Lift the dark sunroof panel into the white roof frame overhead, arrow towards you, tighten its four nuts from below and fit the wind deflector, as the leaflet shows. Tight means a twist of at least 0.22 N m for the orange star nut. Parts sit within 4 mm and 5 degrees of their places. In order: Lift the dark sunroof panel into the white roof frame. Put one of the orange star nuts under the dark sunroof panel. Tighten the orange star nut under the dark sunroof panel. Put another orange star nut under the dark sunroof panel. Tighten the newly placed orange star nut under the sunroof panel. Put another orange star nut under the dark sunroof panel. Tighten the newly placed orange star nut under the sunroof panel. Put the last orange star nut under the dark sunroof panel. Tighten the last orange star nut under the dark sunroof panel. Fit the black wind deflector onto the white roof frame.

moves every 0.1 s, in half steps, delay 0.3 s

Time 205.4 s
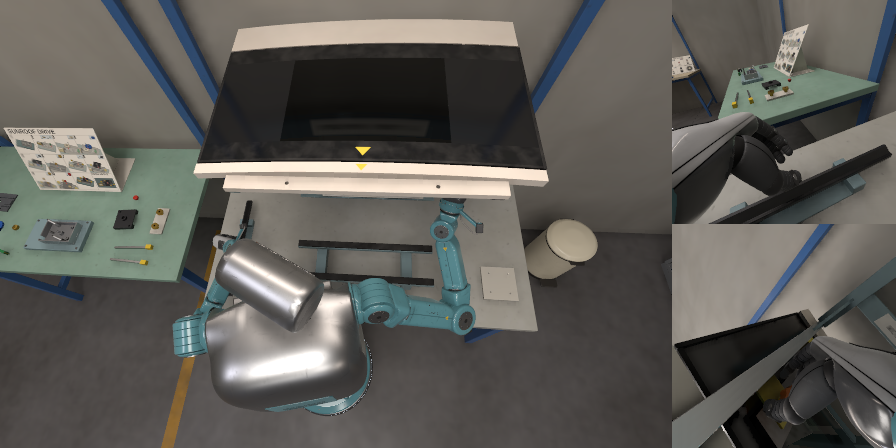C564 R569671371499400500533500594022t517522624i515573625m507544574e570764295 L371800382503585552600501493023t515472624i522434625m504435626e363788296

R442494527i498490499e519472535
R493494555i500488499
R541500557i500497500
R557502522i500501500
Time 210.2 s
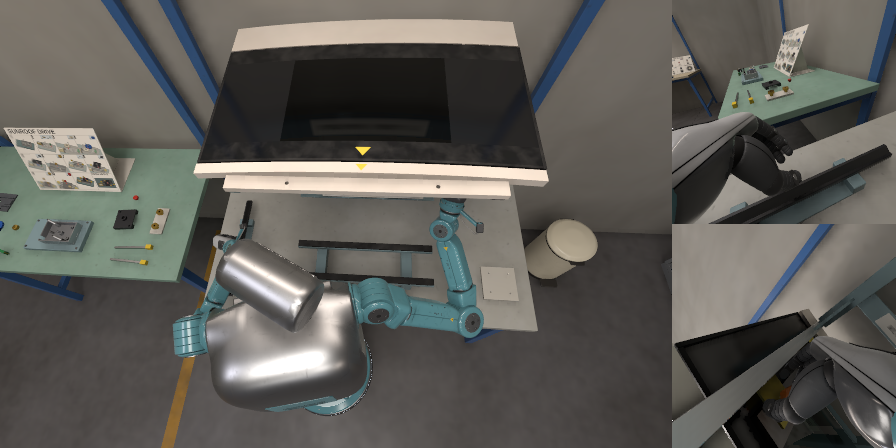C564 R569670371499400500533500594022t517522624i515573626m507544574e573759292 L371800382503585552600501493023t515472624i522434625m504435626e363788296

R443496529i499490499
R493496555t499500500i499488498
R540500556i499497499
R554502521i500501500e499504494
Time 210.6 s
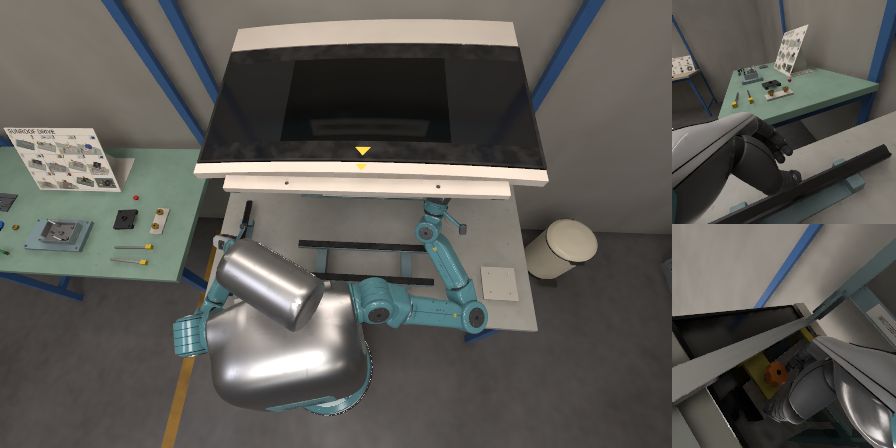C564 R558670375499400500533500594024t516520624i515575626m507544574e576754298 L370801382503585552600501493023t515472624i522434625m504435626e363788296

R535498481i500502501
R514498464t506503500
R504500472t508504500
R497502488
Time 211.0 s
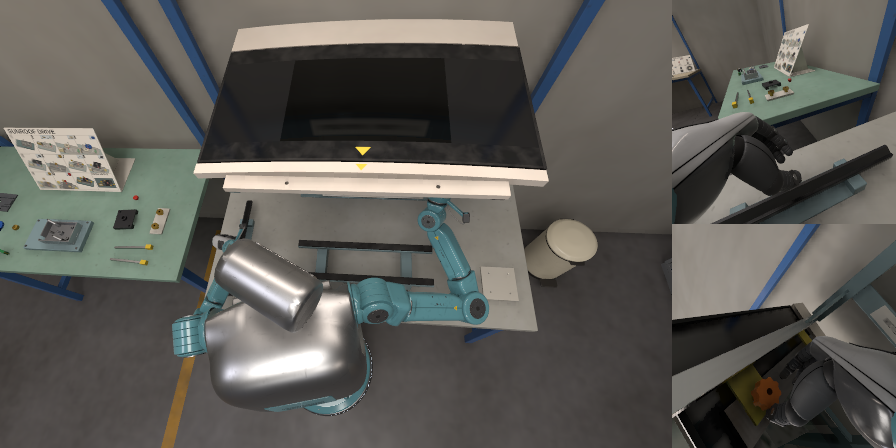C564 R565670380498400500533499594026t509517624i515573625m507544574e576753300 L370801382503585552600501493023t515472624i522434625m504435626e363788296

Rt500501500
Rt499500500
hold
R500500496
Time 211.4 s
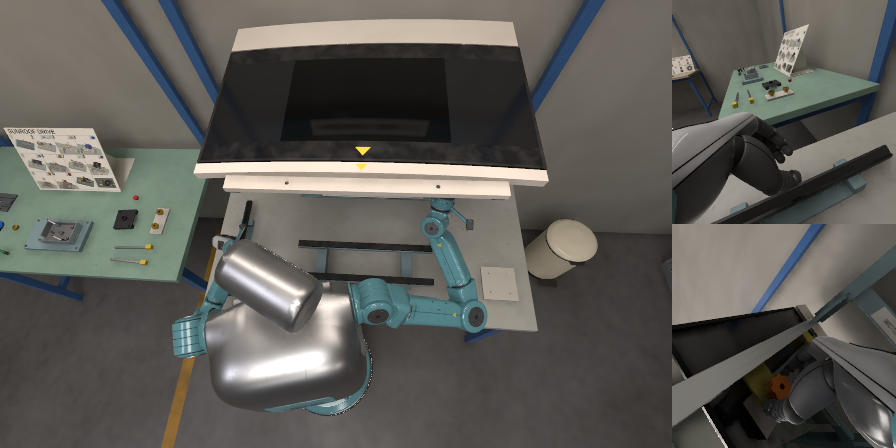C564 R565670376499400500533500594023t516520624i515574626m507544574e576755297 L370800382503585552600501493023t515472624i522434625m504435626e363788296

R494504482
R485506474
R464504482
R452500501500500500500i501492499
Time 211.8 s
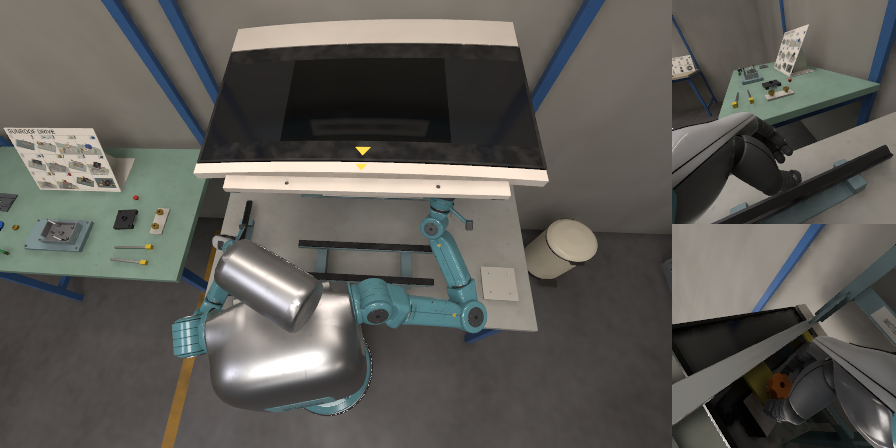C564 R565670375499400500533500594024t515520624i515576626m507544574e575756296 L370800382503585552600501493023t515472624i522434625m504435626e363788296

R478500538i501488498
R520500565i501492499e515466545
R548500542i500499500e505488513
R555500503i500502500e493514483
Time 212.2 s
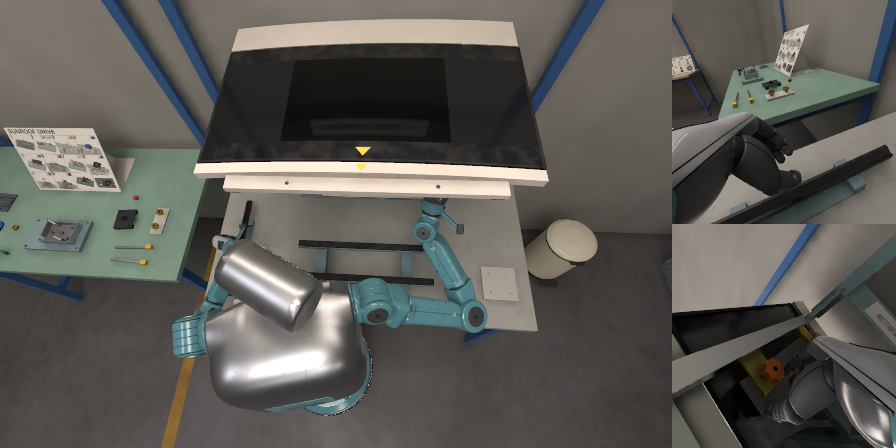C564 R559671376500400500533500594023t515520624i515573625m507544574e576754299 L370800382503585552600501493023t515472624i522434625m504435626e363788296

R563500484i500502500e488526475
R565502480t509505501e488524475
R533504457t512511501e485526458
R484502437t507510500e484522449
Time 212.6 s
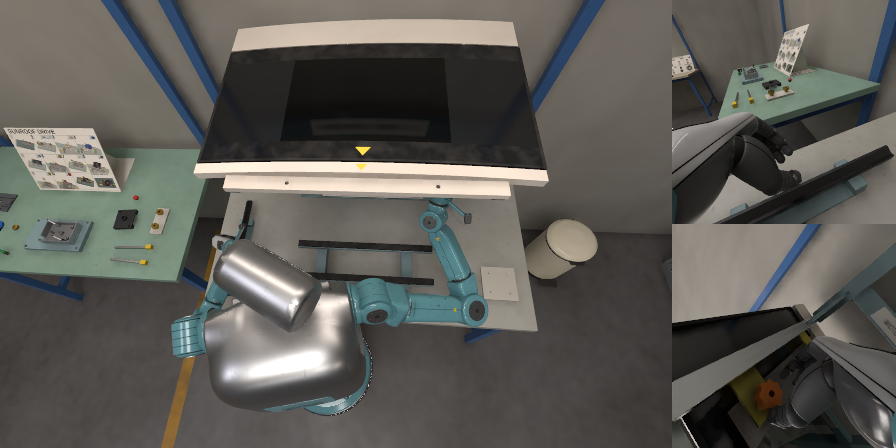C564 R568670380498400499533499594032t506512624i516573625m507544574e576754299 L370801382503585552600501493023t515472624i522434625m504435626e363788295

R450498458t501502500e496502474
R442500497t498499500e511482510
R437500516
R428498524
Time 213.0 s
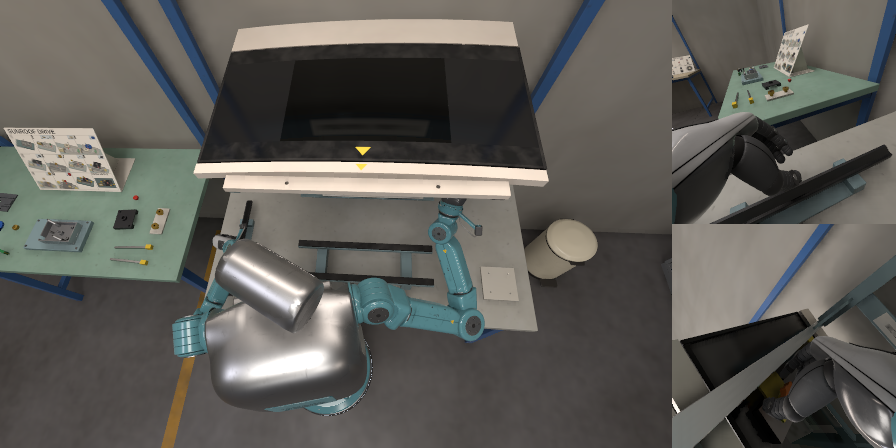C564 R568671370500400500533500594022t518522625i516574625m507544574e574758291 L370800382503585552600501493023t515472624i522434625m504435626e363788296

R450496553i494494500
R495494566i495487500
R546500538i499496500
R556502497i501500500
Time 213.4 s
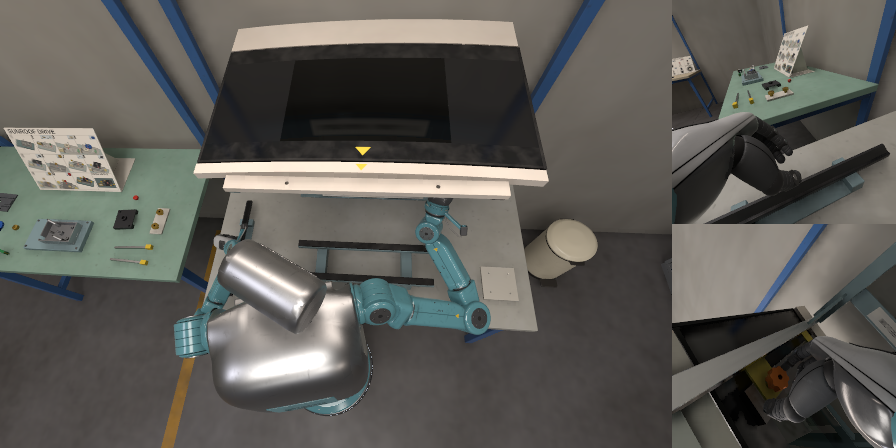C564 R559671377500400500534500594024t516521625i516576625m507544574e577752299 L370801382503585552600501493023t515472624i522434625m504435626e363788295

R527500470e491520468
R508502465t509503500e493514469
R501504478t510504500
Rt504502500
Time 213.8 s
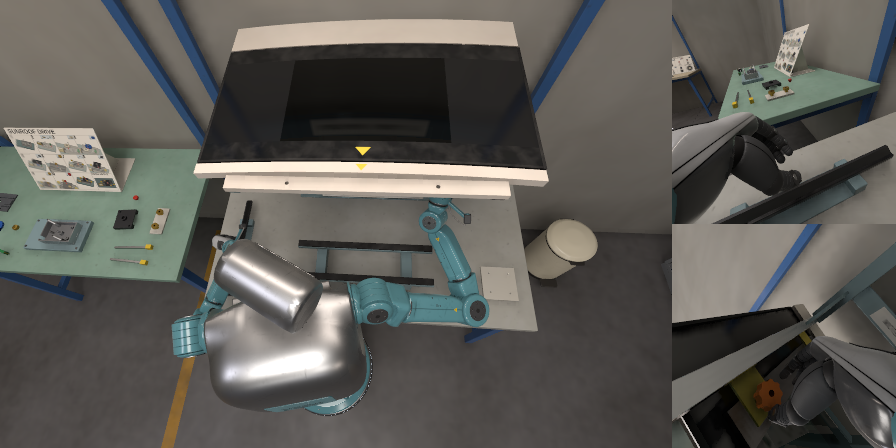C564 R566671379499400500533500594026t508517624i515573626m507544574e576753298 L370801382503585552600501493023t515472624i522434625m504435626e363788295

Rt500501500
Rt498499500
Rt498499500
R500498500
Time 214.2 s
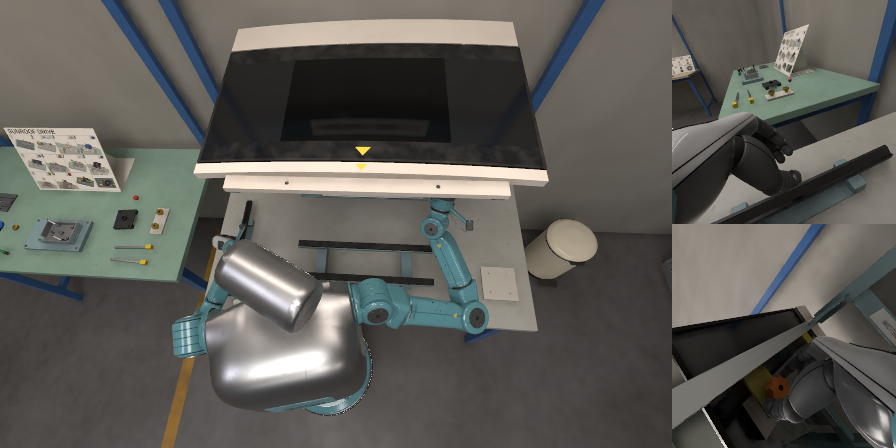C564 R566671376499400500533500594023t517521625i515573626m507544574e576754296 L370801382503585552600501493023t515472624i522434625m504435626e363788296

Rt500501500i500498500
Rt500505500i500494500
Ri500494500
Rt500505500i500496500
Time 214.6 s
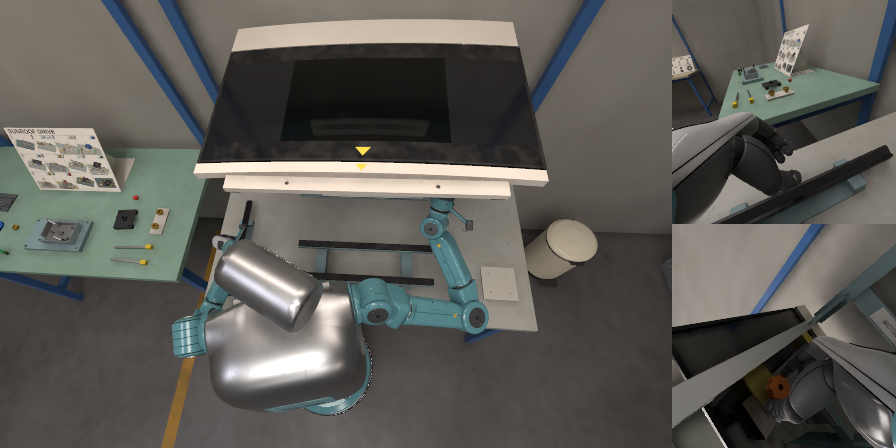C564 R566671376500400500533500594023t515520624i515573626m507544574e576754296 L370800382503585552600501493023t515472624i522434625m504435626e363788296

Rt500501500i500499499
Rt500508498i501490497m500500499
Rt501515496i502482495m500500497
Rt501520494i503477493
Rm500500497
R499500498500492500500m500500497
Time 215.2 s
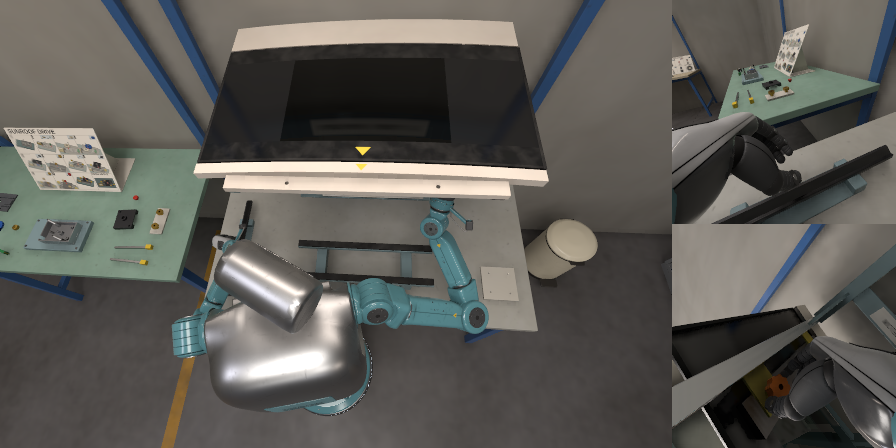C564 R566671376500400500533500594015t516526624i515569625m507544572e576754296 L370800382503585552600501493023t515472624i522434625m504435626e363788296

R499500498500480500500m500500497
R499500498500470500500m500500497
R499500498500466500500
R499500498500466500500t504519495m500500497
R497500499502468499500e477538511
